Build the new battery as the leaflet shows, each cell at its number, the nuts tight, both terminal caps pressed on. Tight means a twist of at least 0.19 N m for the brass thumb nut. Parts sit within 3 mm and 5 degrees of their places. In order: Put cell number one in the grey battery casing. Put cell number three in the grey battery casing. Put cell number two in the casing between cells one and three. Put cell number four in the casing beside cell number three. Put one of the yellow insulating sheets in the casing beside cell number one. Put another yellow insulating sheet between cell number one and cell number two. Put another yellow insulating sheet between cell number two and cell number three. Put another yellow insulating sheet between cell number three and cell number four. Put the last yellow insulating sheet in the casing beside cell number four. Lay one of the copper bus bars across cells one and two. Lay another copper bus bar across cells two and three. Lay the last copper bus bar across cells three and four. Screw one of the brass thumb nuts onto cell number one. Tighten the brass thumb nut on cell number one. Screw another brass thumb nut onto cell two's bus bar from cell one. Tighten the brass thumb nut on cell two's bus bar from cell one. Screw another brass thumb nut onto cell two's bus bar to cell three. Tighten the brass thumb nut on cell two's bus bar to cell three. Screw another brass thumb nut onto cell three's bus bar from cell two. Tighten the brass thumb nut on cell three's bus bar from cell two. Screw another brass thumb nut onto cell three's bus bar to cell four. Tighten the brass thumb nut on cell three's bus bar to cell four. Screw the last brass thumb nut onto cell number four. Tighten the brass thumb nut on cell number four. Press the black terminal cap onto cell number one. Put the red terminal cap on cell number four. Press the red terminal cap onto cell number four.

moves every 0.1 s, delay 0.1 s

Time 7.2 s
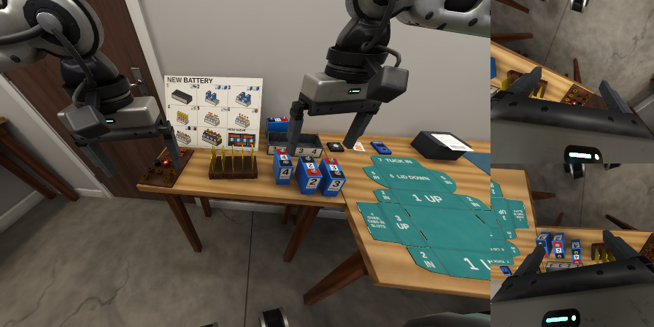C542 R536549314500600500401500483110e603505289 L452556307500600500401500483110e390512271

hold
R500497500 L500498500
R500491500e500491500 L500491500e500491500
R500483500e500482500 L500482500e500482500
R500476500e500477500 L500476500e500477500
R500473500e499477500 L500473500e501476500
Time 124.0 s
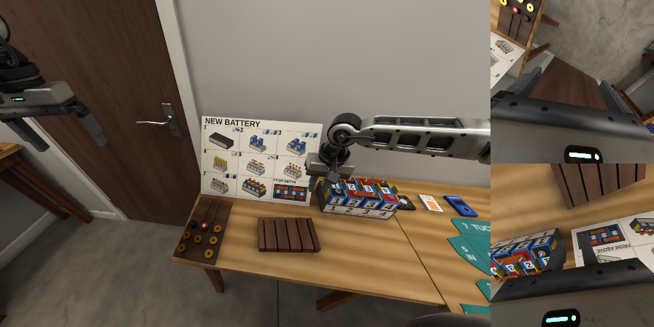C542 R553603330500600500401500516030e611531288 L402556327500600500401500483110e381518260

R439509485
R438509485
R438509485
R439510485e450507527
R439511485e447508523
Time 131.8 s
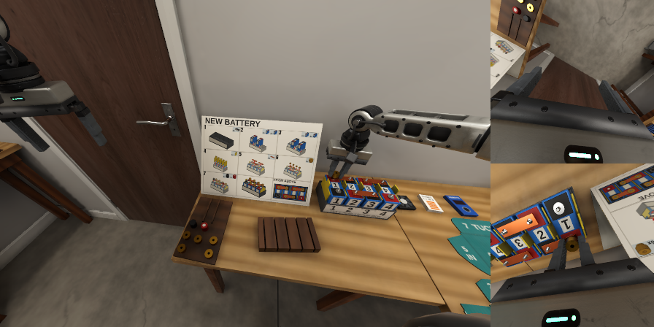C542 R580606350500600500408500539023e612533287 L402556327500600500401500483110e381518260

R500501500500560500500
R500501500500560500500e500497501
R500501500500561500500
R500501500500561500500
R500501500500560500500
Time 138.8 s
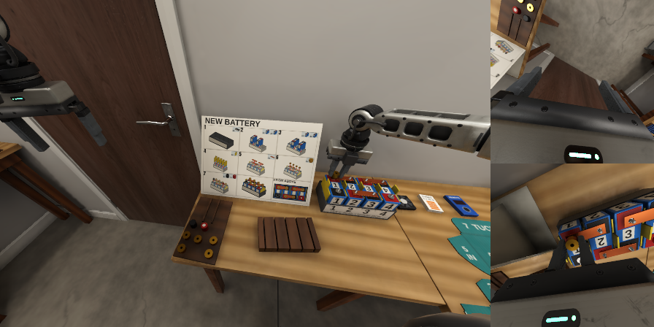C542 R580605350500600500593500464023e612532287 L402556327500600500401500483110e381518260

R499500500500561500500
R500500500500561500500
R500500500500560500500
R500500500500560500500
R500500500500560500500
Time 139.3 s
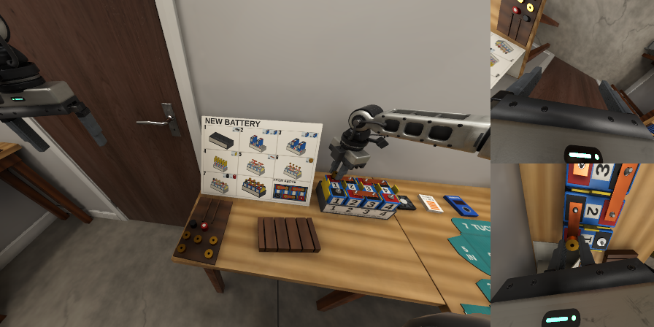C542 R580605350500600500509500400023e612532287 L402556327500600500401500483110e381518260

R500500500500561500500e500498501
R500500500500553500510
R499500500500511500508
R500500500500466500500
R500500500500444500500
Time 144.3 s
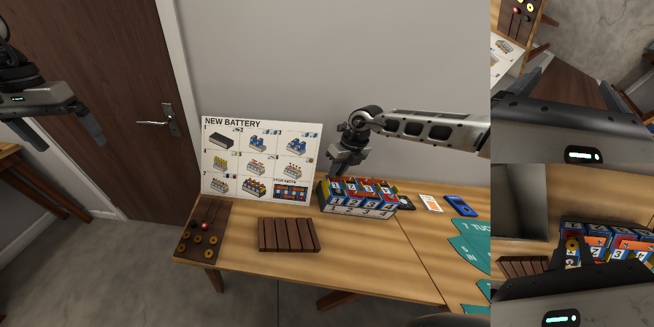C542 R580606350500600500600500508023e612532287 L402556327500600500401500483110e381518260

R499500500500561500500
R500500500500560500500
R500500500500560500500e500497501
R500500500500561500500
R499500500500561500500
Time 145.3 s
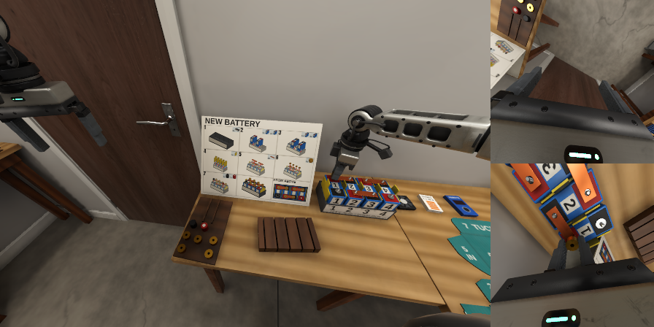C542 R580606350500600500446500416023e612533287 L402556327500600500401500483110e381518260

R500500500500467500500
R500500500500444500500
R500500500500440500500
R500501500500440500500e500498501
R500501500499440500500
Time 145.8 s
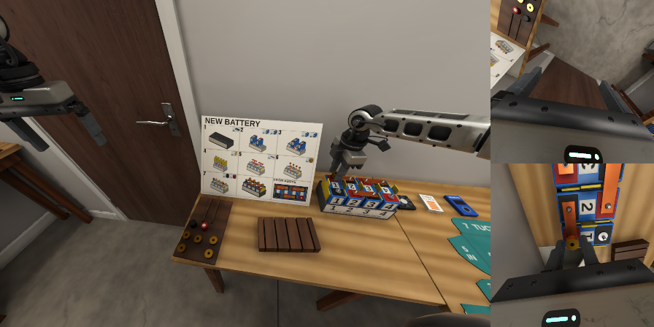C542 R579605350500600500512500401031e612533287 L402556327500600500401500483110e381518260

R500500500500440500500
R500500500500439500500
R501500500500439500500
R500500500500440500500
R500500500500440500500e500497501
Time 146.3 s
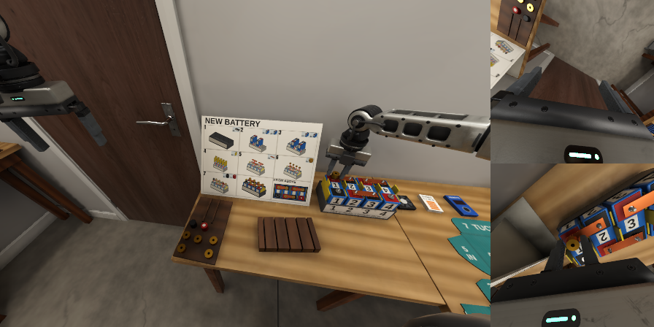C542 R580606350500600500594500467031e612533288 L402556327500600500401500483110e381518260

R500500500500440500500
R500499500500440500500
R500500500500440500500
R500500500500439500500
R500500500499439500500
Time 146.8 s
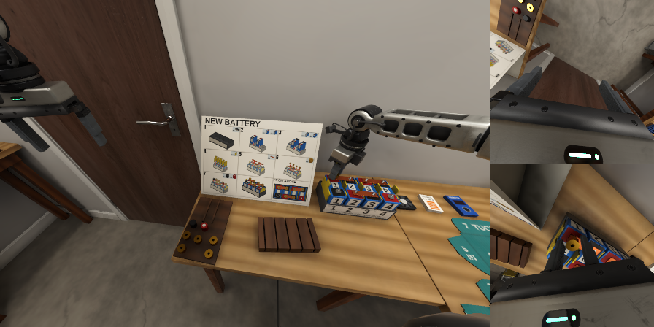C542 R579606350500600500572500570031e612533287 L402556327500600500401500483110e381518260

R500500500499440500500
R500500500500440500500e500497501
R501500500500440500500
R500500500500440501500
R500500500500440501500
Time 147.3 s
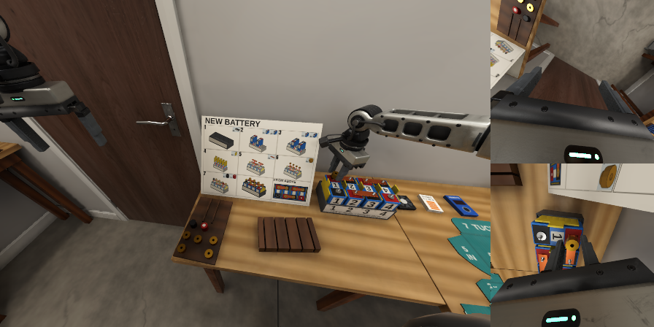C542 R580606350500600500469500595031e611532288 L402556327500600500401500483110e381518260

R500500500500439500500
R500500500500439500500
R500500500500440500500e499499502
R500500500500440500500
R500500500500444500500
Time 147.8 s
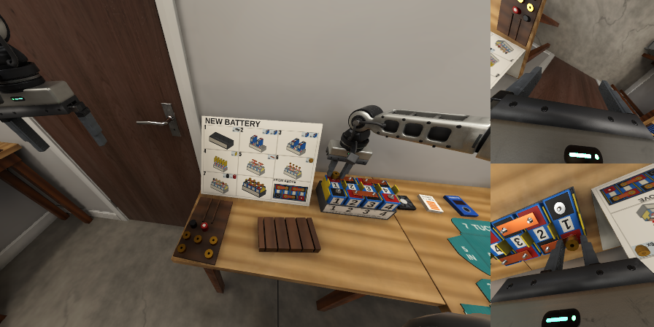C542 R580606350500600500401500515031e612533287 L402556327500600500401500483110e381518260

R500500500500464500500
hold
R500500500500498500500
hold
R500500500500504500482
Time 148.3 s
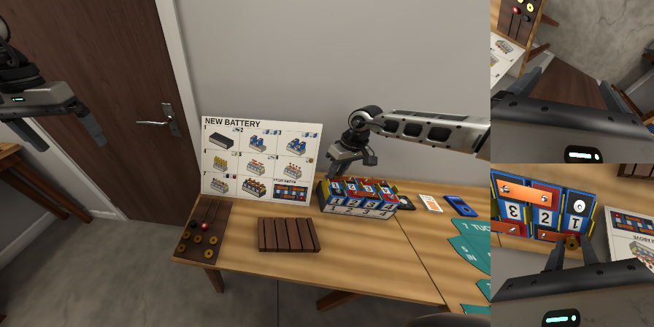C542 R580606350500600500404500472031e612533287 L402556327500600500401500483110e381518260

R500500500500525500500
R500500500500547500500e500497501
R500500500500558500500
R500500500500560500500
R500500500500560500500
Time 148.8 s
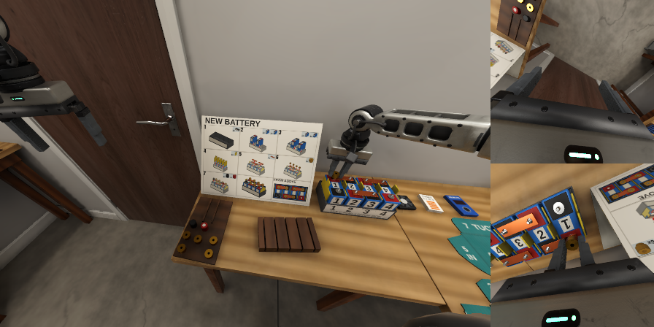C542 R580605350500600500408500539023e612532287 L402556327500600500401500483110e381518260

R499500500500560500500
R499500500500561500500
R499500500500561500500e499498502
R499500500500560500500
R499500500500560500500
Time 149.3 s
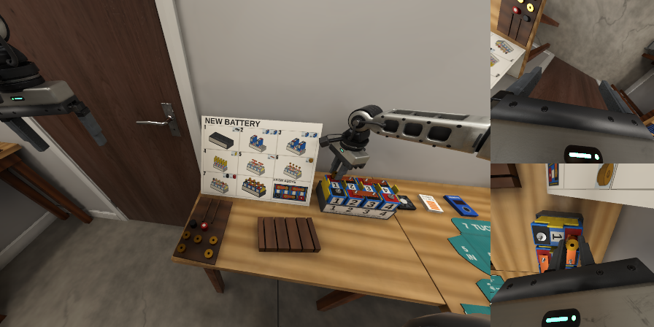C542 R580606350500600500494500600023e612533287 L402556327500600500401500483110e381518260

R499500500500560500500
R499500500500561500500e499499502
R499501500500561500500
R499501500500560500500
R500501500500560500500
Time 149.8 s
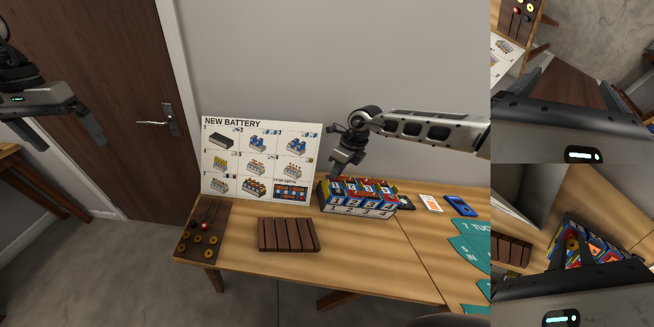C542 R580606350500600500587500549023e611533288 L402556327500600500401500483110e381518260

R500501500500560500500e500497501
R500500500500561500500
R499500500500561500500
R500500500500560500500
R500500500500560500500
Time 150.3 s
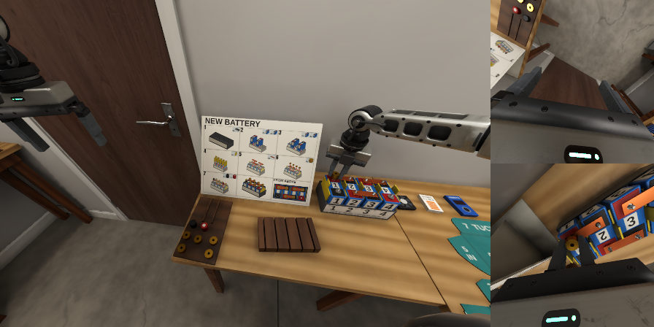C542 R580606350500600500583500444023e611532288 L402556327500600500401500483110e381518260

R500500500500561500500
R500500500500561500500
R500500500500560500500e500497501
R500500500500560499500
R500500500500560499500
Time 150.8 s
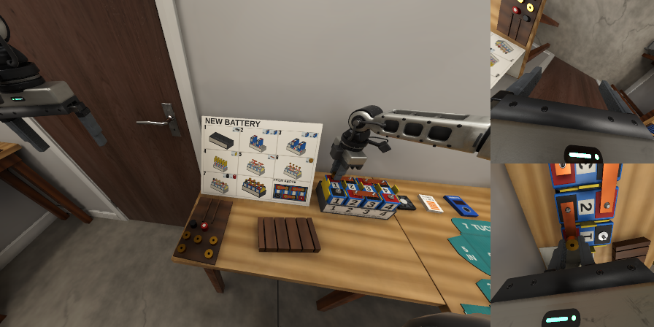C542 R580606350500600500487500401023e612533287 L402556327500600500401500483110e381518260

R500500500500552500510
R500500500500512500508
R500500500500468500500
R500501500500445500500
R500501500500440500500e500497501
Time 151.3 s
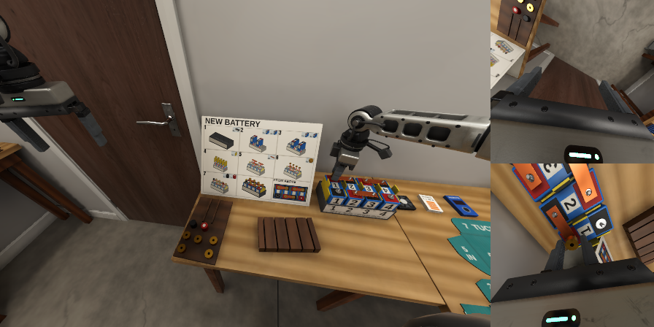C542 R580606350500600500467500406031e612533288 L402556327500600500401500483110e381518260

R500500500500440500500
R500499500500441500500
R500500500500441500500
R500500500500440500500
R500500500500440500500
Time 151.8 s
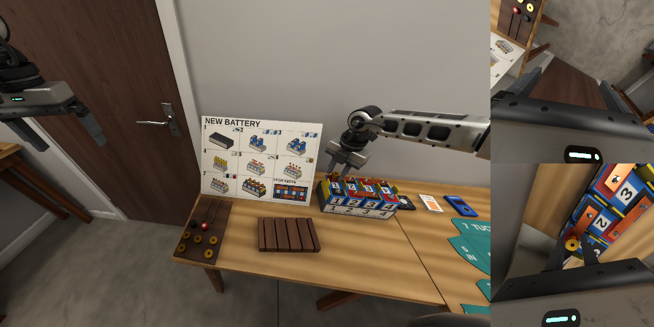C542 R579606350500600500569500428031e611533288 L402556327500600500401500483110e381518260

R500500500500441500500
R500500500500441500500e500497501
R500500500500440500500
R500500500500440500500
R500500500499441500500
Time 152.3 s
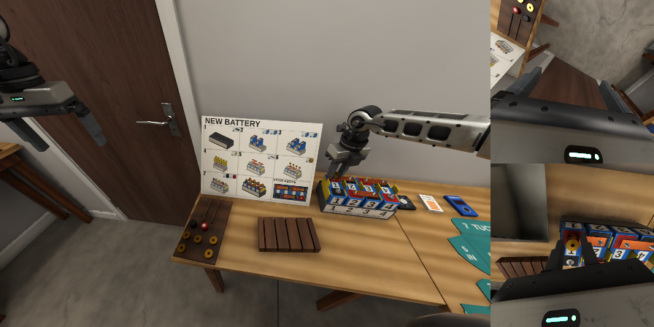C542 R579606350500600500596500529031e611532288 L402556327500600500401500483110e381518260

R500500500499441500500
R500500500500440501500
R501500500500440501500e501498499
R500500500500441500500
R499500500500441500500
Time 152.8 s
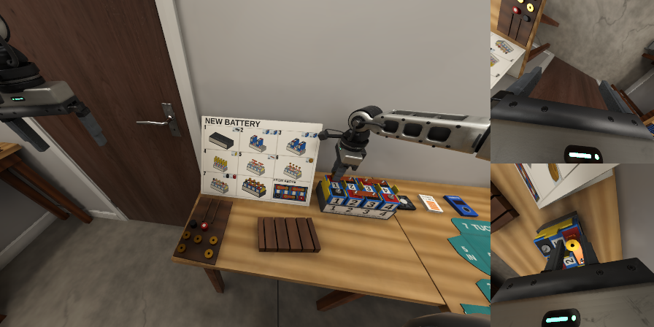C542 R580606350500600500518500598031e612533287 L402556327500600500401500484110e381518260

R500500500500444500478
R501500500500465500500
R500500500500487500500
hold
R500500500
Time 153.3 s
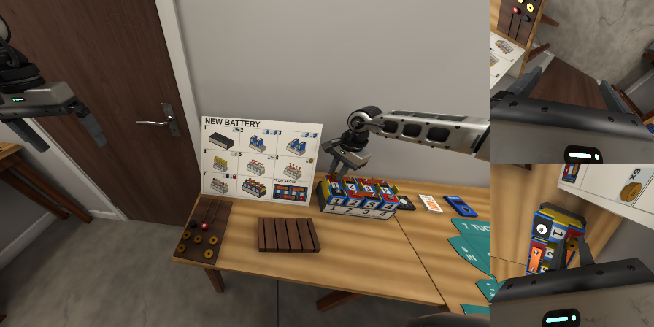C542 R580606350500600500455500590022e612533287 L402556327500600500401500483110e381518260

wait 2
R500500500500524500500
R500500500500549500500e500497501
R500500500500559500500
R500500500500559500500
R500500500500559500500
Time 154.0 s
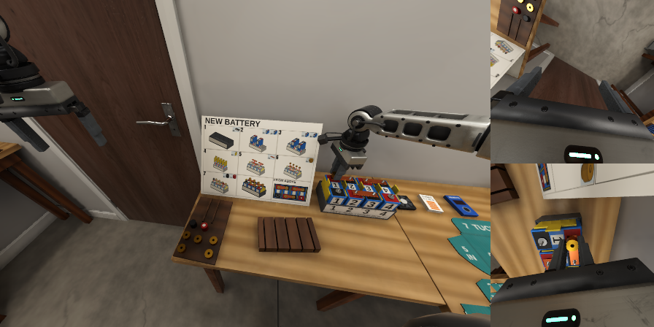C542 R580606350500600500510500599022e611532288 L402556327500600500401500483110e381518260

R500500500500559500500
R500500500500559500500
R500500500500559500500e500496501
R500500499500559500500
R500500499500559500500
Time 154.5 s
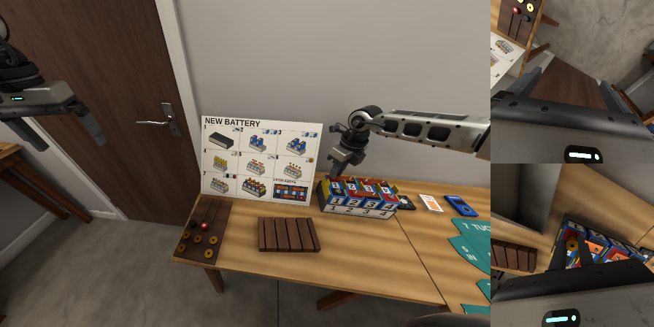C542 R580606350500600500593500537022e611532288 L402556327500600500401500483110e381518260

R500500499500559500500
R499500499500559500500
R499500500500559500500
R499500500500559500500
R499500500500559500500e500497501
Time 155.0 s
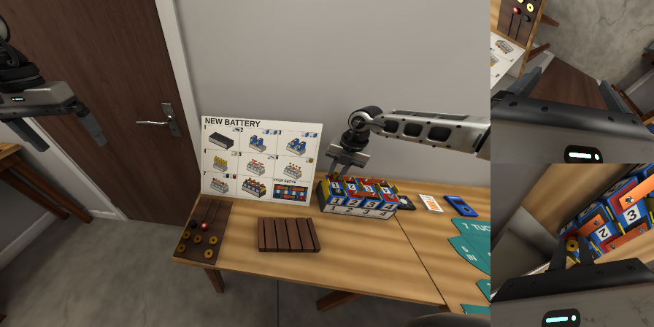C542 R580606350500600500576500435022e612533287 L402556327500600500401500483110e381518260

R499500500500560500500
R499500500500561500500
R500500500500557500500
R501500500500536500500
hold
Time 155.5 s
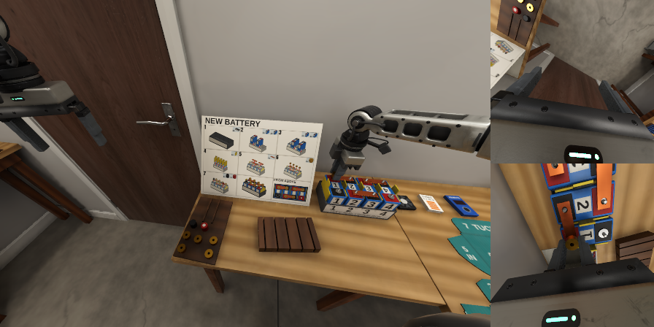C542 R579606350500600500479500402023e611532288 L402556327500600500401500483110e381518260

hold
R500500500500501500500
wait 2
R500500500500525500500
R500500500500545500500
R500500500500535500500
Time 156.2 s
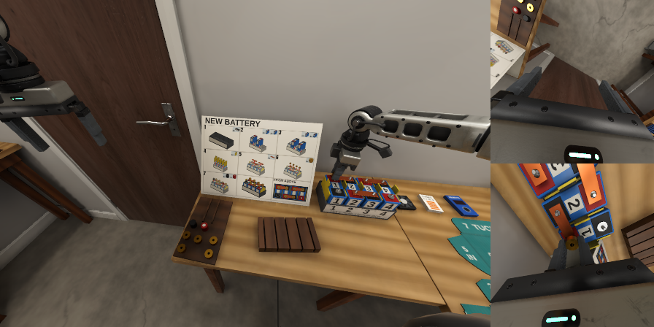C542 R580606350500600500456500410023e612533287 L402556327500600500401500483110e381518260

R500500499500514500500
hold
hold
R500500499500500500510
R500500499500500500508
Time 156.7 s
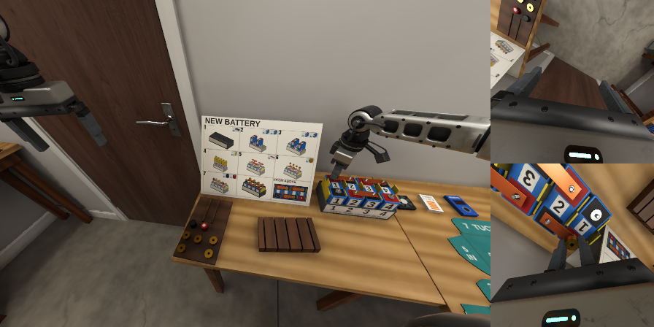C542 R580606350500600500431500428023e612533287 L402556327500600500401500483110e381518260

R500500500
hold
hold
hold
R500491500
R500481500e502492499
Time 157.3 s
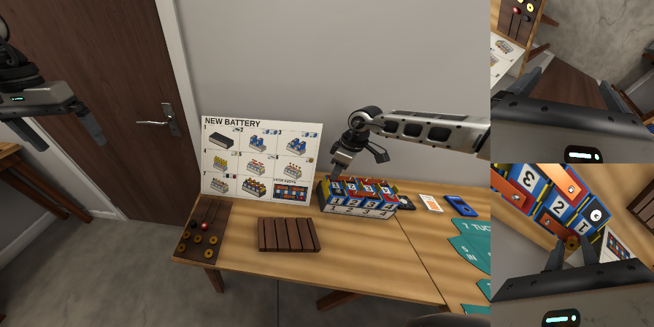C542 R580606350500600500431500428031e612533287 L402556327500600500401500483110e381518260

R499470500e501488498
R496463498500497500500
R484466493499488500500
R469473486499477500500
R455484480500466500500
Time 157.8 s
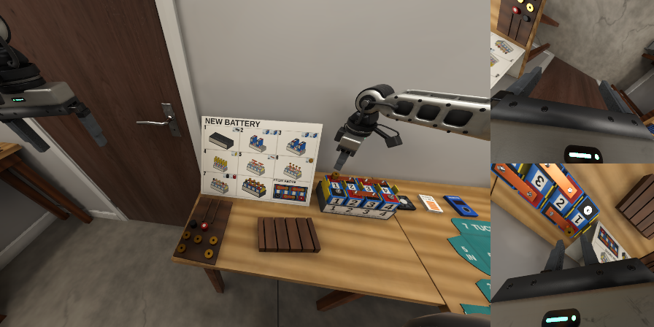C542 R577591348500600500437500423031e613528286 L402556327500600500401500483110e381518260

R446493476500460500500
R442500474500457500500
R442504473500456500500e482496519
R443508474499457501500e477496522
R443510474499457501500
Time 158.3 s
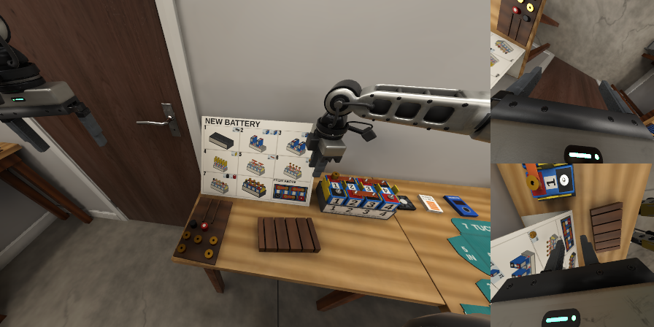C542 R549588336500600501504501400031e606526293 L402556327500600500401500483110e381518260

R443512474500457500500
R443514474500457500500
R443516474500458501500
R444517475500459501500
R445519475500459500500e449508521
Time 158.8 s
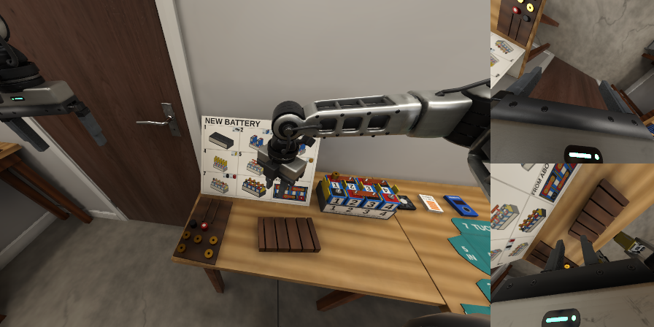C542 R518594322500600500575500434031e588528307 L402556327500600500401500483110e381518260

R445521475500459500500e446509517 Le500500500
R446524475500459501500e445513512 Le500503500
R449527476499461500500e447516507
R452530479500464501500
R458533481500468501500
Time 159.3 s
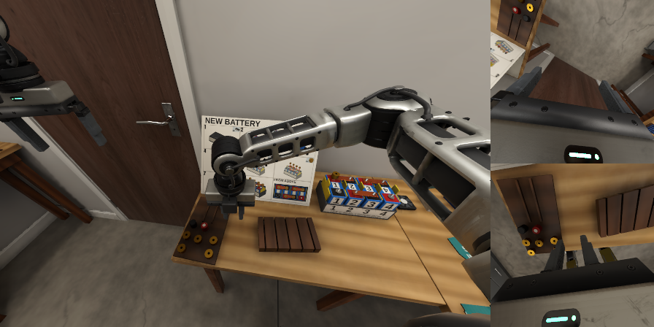C542 R489606309501600500600499503031e558534315 L402556327500600500401500483110e381518260

R471531487500478501500
R484527493500488500500
R495519497
R499510500500499501500
hold
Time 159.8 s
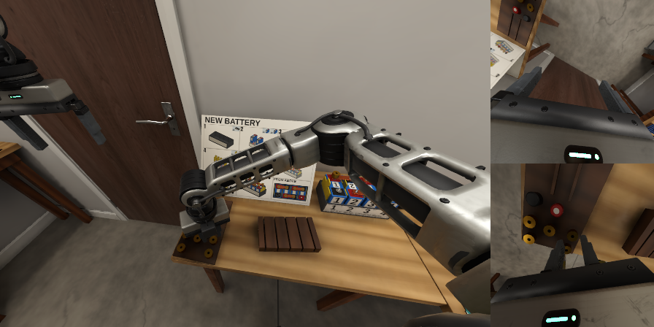C542 R475620303501600500592499538031e542543314 L402555327500600500401500483110e381518260

hold
R500500500
hold
R500501500
R500505500
R500510500
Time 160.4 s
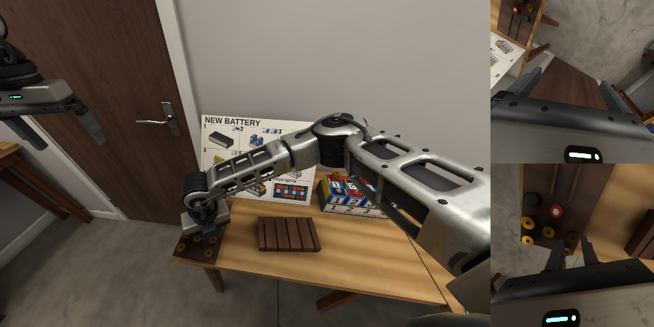C542 R475622303500600500592500538031e543543314 L402555327500600500401500483110e381518260

R500515500
R500518500
R500514500
R500507500501500500500
R500502500
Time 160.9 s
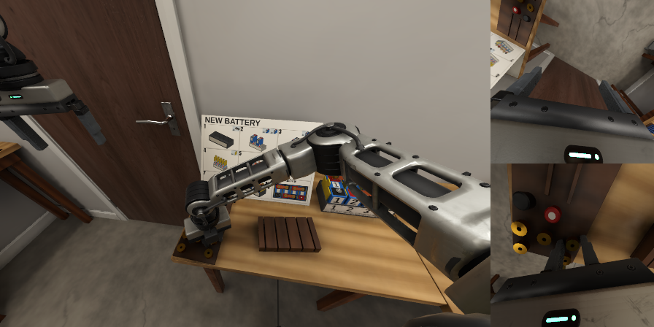C542 R475629303500600500593500538031e542547313 L402555327500600500401500483110e381518260

hold
R500500500
R500500500500500500482
hold
hold
hold
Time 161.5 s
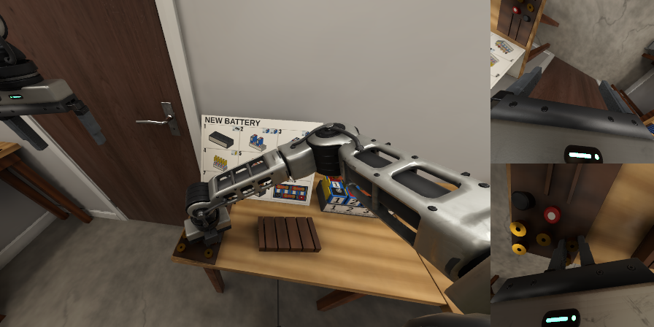C542 R475629303500600500593500538023e542548313 L402555327500600500401500483110e381518260

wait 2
R500492500
R500484500
R500476500
R504473501500498500500
R514474506500490500500
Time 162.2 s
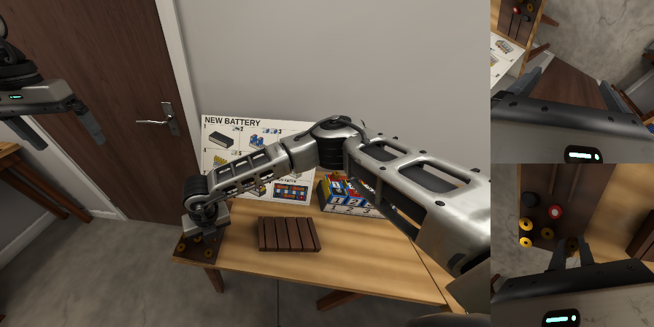C542 R475622303500600500592500538023e543544313 L402555327500600500401500483110e381518260

R527478511499481499500
R540480516499472499500
R549481519500465500500e549479500
R555483521500461500500e555478495 Le499496498
R556485522500460500500e556482491
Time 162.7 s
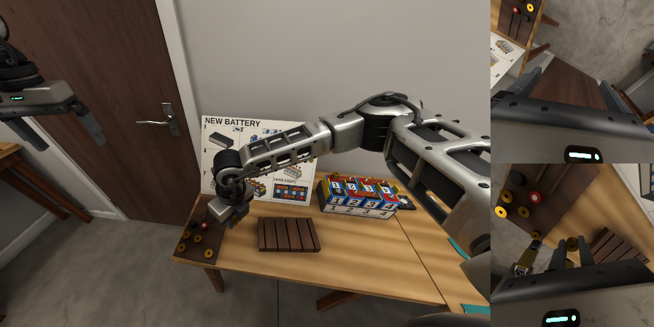C542 R494611310500600500565500576023e560536315 L402556327500600500401500483110e381519260

R556487521500460500500e555486485
R556487522500460499500e553488481
R557489522500459499500e550490477
R557489522500459499500e545492475
R557490522500459499500e541494473
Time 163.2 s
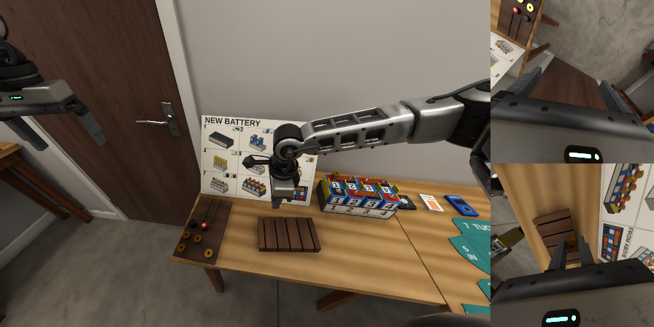C542 R525604322499600500497500600023e589527306 L402556327500600500401500483110e381518260

R557491522500459500500
R557492522499458500500
R557492523500458499500
R557493523500458499500
R557494522500459500500
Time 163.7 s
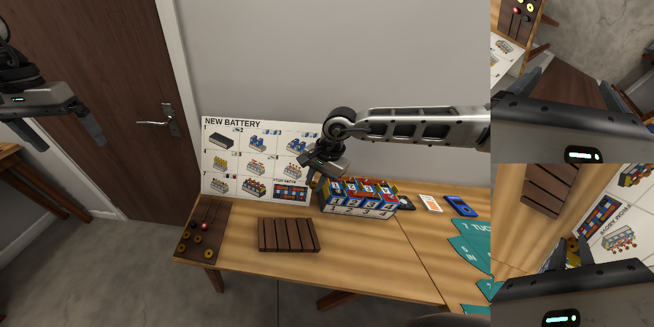C542 R556600334500600500429500571023e609527291 L402556327500600500401500483110e381518260

R557495522500459500500
R556497522500458499500
R552500520500461499500e505498492
R546503518501466500500
R534506514501475500500
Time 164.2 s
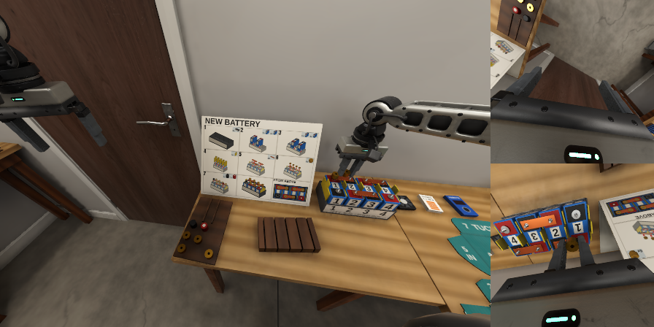C542 R585598345500600500400500506023e616527282 L402556327500600500401500483110e381518260

R520510508500484499500
R508510504
R502507501
hold
hold
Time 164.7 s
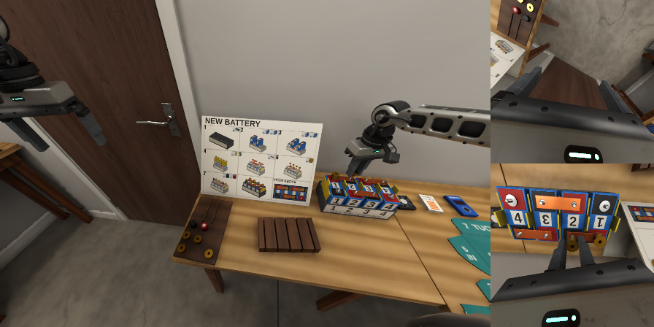C542 R593602348500600500401500486023e616529282 L402556327500600500401500483110e381518260

hold
R500505500
R500509500
R500509500
R500506500
R500504500
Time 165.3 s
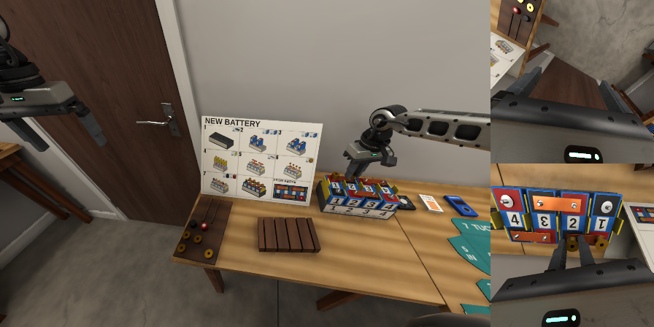C542 R593605348500600500401500486023e615529282 L402556327500600500401500483110e381518260

hold
hold
hold
R499501500500524500500
R499501500500549500500
R500501500500560500500
